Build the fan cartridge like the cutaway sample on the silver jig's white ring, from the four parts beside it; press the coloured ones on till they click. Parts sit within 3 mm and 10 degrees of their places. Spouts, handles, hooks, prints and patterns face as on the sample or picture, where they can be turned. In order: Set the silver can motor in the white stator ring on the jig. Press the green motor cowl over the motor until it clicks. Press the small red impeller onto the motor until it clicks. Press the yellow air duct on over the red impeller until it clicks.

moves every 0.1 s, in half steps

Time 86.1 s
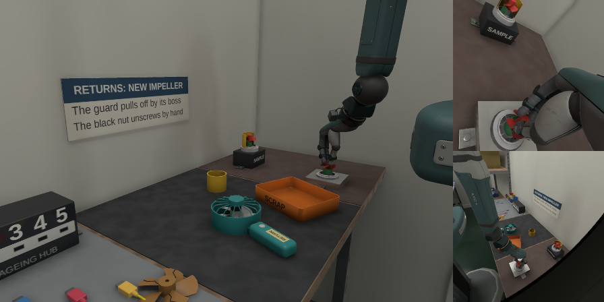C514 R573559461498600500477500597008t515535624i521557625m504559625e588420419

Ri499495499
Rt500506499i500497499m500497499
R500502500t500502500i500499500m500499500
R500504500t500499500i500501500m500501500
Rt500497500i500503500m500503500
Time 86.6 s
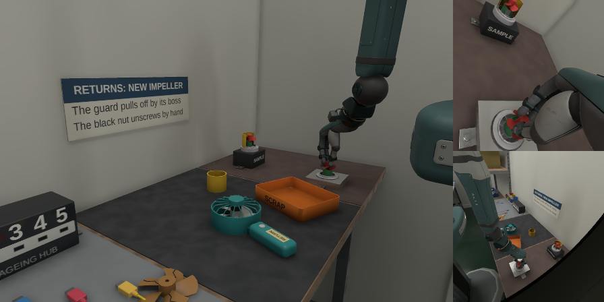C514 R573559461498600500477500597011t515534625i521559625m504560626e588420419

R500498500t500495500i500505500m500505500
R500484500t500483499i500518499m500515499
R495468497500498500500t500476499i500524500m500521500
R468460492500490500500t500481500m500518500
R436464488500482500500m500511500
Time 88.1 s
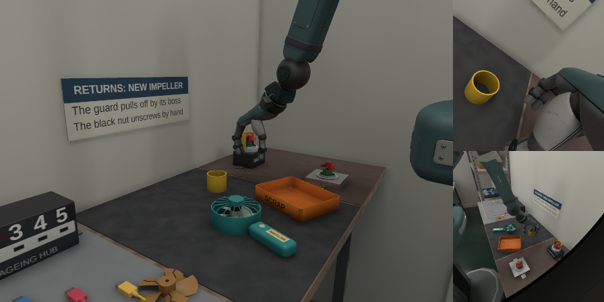C514 R514551450500600500431501572061t515508625i522584625m504585625e565418404

R395504476500480500500
R404510478500482502500
R429514483500488502500
R457516488500492502500
R478512494
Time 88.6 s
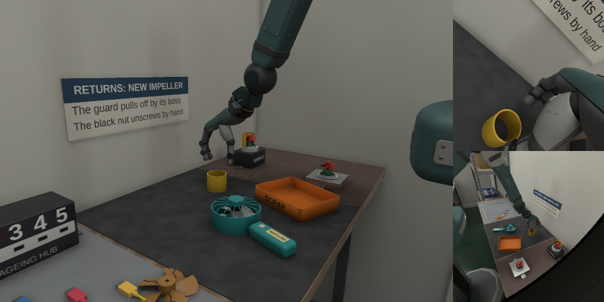C514 R495554446500600500422500563061t515509625i522584625m504585625e554425403

R491510496
hold
hold
hold
R500516500
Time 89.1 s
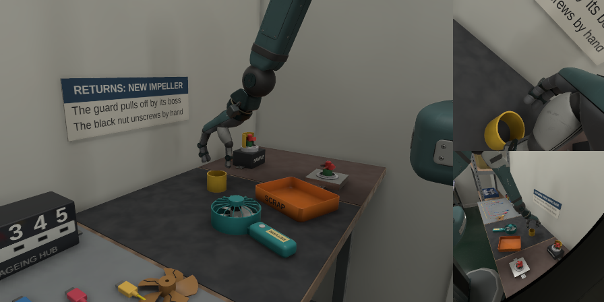C514 R494555445500600500422500563061t515509625i522584625m504585625e553426403

R500532502
R500538502
R500536500
R500528500
R500520500
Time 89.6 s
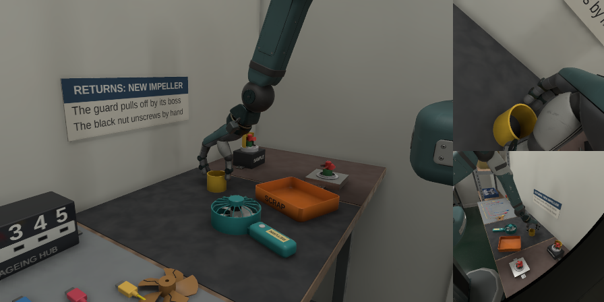C514 R494564445500600500422500563061t515509625i522584625m504585625e549432406

R500510500
hold
hold
Rt500505500i500495500m500495500
hold
Ri500495500m500495500
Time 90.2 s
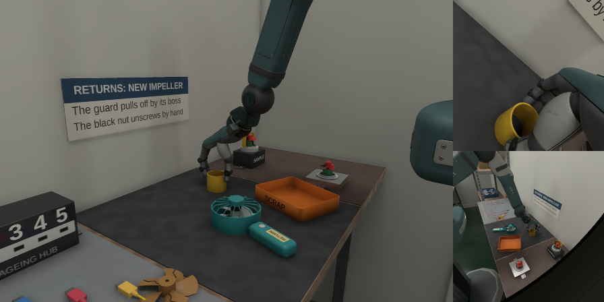C514 R494565445500600500422500563053t515512625i521580625m504581625e549433406

Rt500504500i500495500m500495500
Rt500504500i500495500m500495500
Rt500504500i500495500m500495500
Rt500499500i500501500m500498500
Rt501505500i499498500
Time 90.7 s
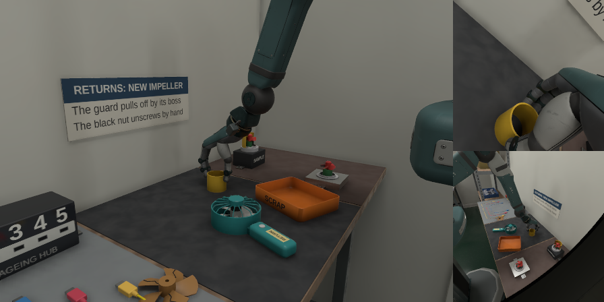C514 R494565445500600500422500563049t515513625i522577625m504576626e549433406

Rt501511498i499494499m500498499
Rt501515498i500491499m500497499
R500496500t501513498m500496499
R502478500t500514498i500490499m501494499
R504458501
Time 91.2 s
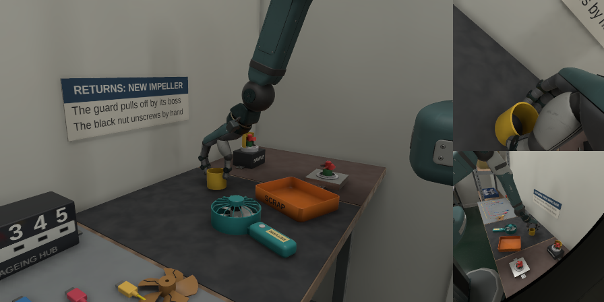C514 R494562445500600500422500563046t515515624i522576626m504576625e550431406

R513434504500502500500
R525420505500504500500
R551426510500508500500
R574444516500512498500
R589468519498516498500
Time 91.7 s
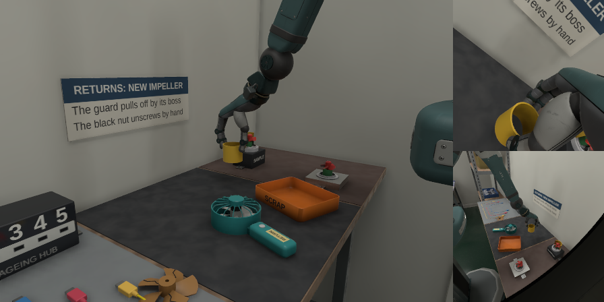C514 R507544448500600500427500568046t515515624i522576626m504576625e562417400

R596488522500520500500
R598498523500520500500
R600500523500520498500
R602500523500522498500
R602500523500524500500
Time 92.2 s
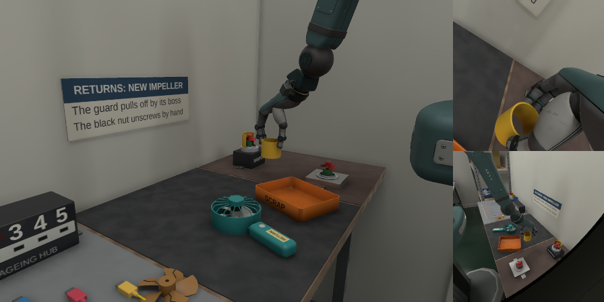C514 R533543453500600500442500582046t515515624i522576626m504576625e574412401

R602500523500524500500
R603500525500524498500
R603500525500524498500
R604502522500526498500t502514498
R602506523500526500500
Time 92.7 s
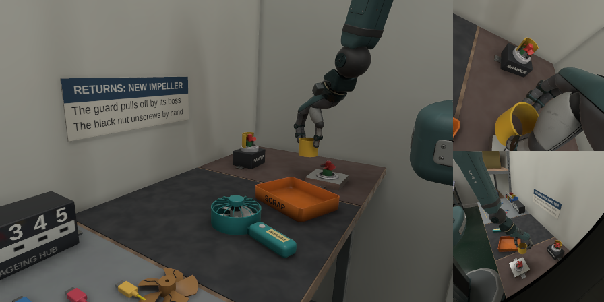C514 R560544458500600500463500593046t515515624i522576626m504576625e585409403

R594510522502524500500
R573514518500518498500
R549516511500512498500
R525514505
R511510502500502500500
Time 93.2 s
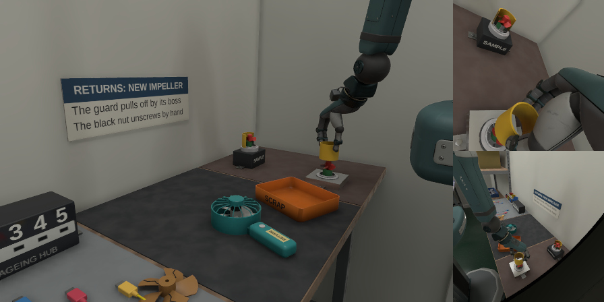C514 R573547461500600500475500597046t515515624i522576626m504576625e591411407

hold
R502500502
hold
R500500502500500500500
R500502502
R502510502502502502500
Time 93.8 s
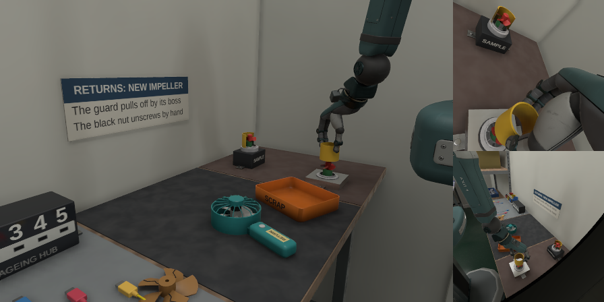C514 R574548462500600500475500597046t515515624i522576626m504576625e591411408

R502518502503504504500
R500526500
R500530500
R500530500
R500528500
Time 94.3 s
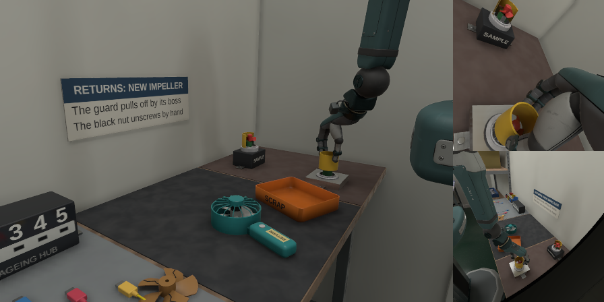C514 R574555462499600501477499597046t515515624i522576626m504576625e590416415

R500524500
R500520500
R500514500
R500510500
hold
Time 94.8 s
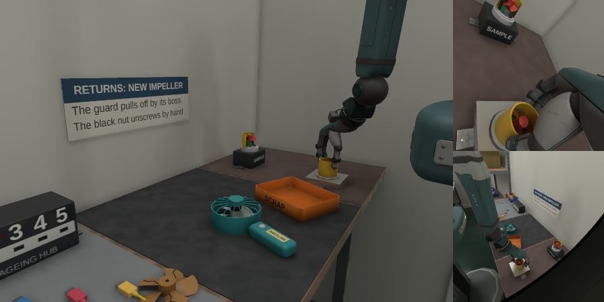C514 R574560462499600501477499597046t516515624i522576626m504576625e588420419

hold
hold
R500504500t501523496i499485497m500492498
R500508500t502535490i499477493m500488496
R500512500t502537489i499476493m500487496
R500516500t503538489i499476494
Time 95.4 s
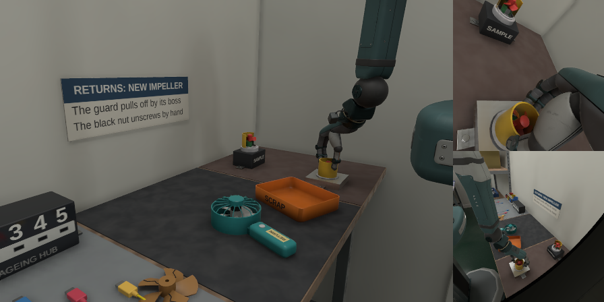C514 R574560462498600501477498597044t515515624i522575625m504575625e588421420

R502520500i499476494
R502524500
R500526500
R500526500
hold
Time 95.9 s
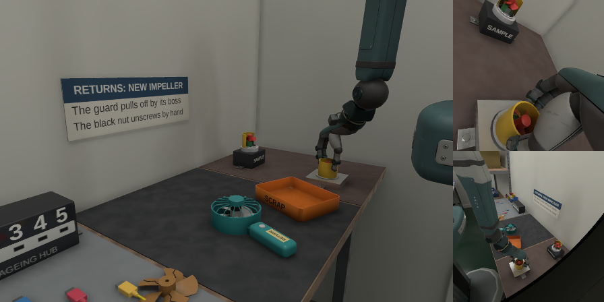C514 R574561462498600502477498597044t514515624i522574625m504574624e588422421

hold
hold
R500526500
R500528500
hold
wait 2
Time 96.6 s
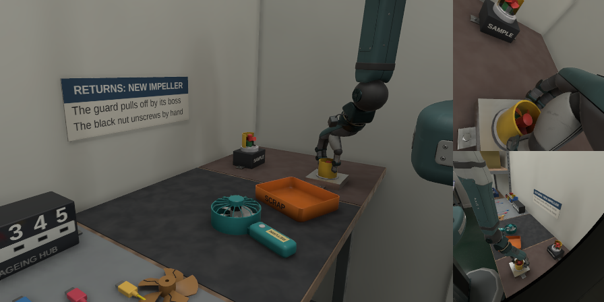C514 R574562462498600502477498597044t514515624i522574625m504574624e588423422

R500512500t504533491i498480495m501490498
R500502500t503529493i498483496m500492499
R500498500t503526495i498485497
R500494500t503524495i499486497m500493499
Rt502522496i499487498
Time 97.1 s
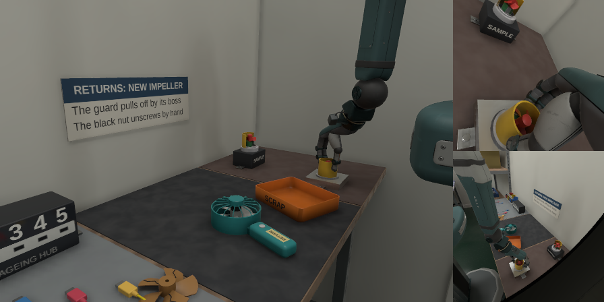C514 R574561462499600501477499597045t514515624i522575625m503574625e588422421

Rt502521497m501494499
Rt502520497i499487498
Rt501519497
Rt501514498i499491498m500495499
Rt500505500i500497500m500498500
R500502500t500499500i500501500m500501500
Rt500497500i500503500m500503500
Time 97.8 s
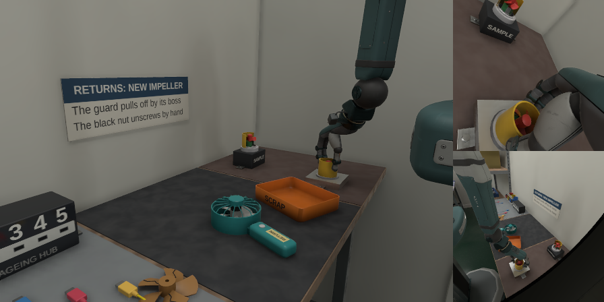C514 R574561462499600501477499597047t514513625i522576626m503575625e588422421

R500498500t500496500i500505500m500505500
R500484500t501486499i500516499m500516499
R502466498t501489500i500513500m500514500
R502442498t501494500m501509500
R500426500
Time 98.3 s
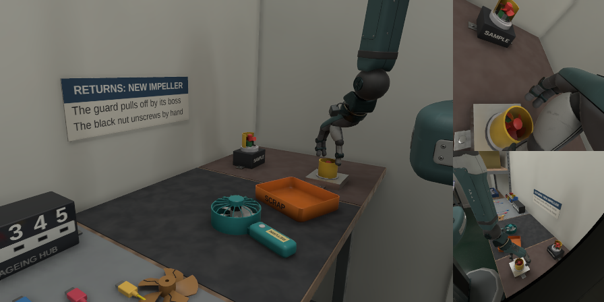C514 R574554462499600501477499597075t515501624i522591626m504591625e590416414

R500434500t500501500i499500500
R500454500
R500474502
R500488502
R500496500
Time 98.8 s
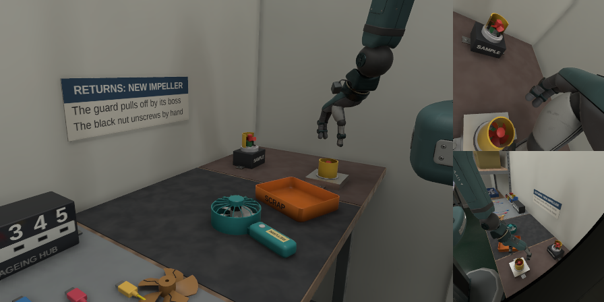C514 R574542462499600501477499597074t515502624i521592626m504591625e593408403

hold
hold
hold
hold
hold
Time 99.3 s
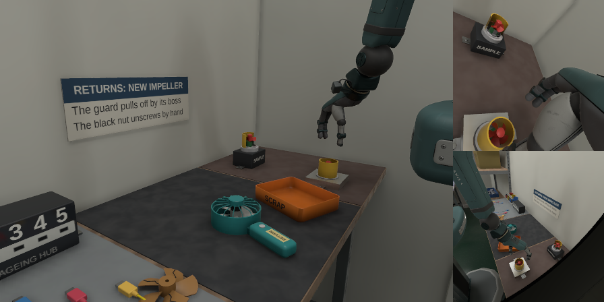C514 R574542462499600501477499597074t515502624i521592626m504591625e593408403

hold
hold
hold
hold
hold
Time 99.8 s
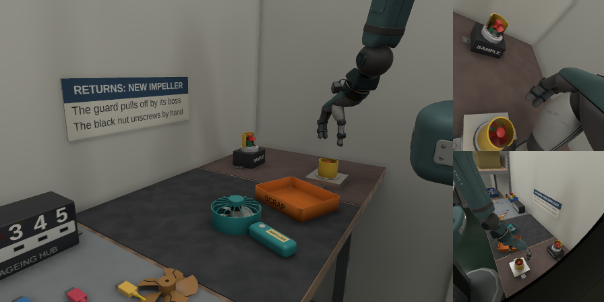C514 R574542462499600501477499597074t515502624i521592626m504591625e593408403

done
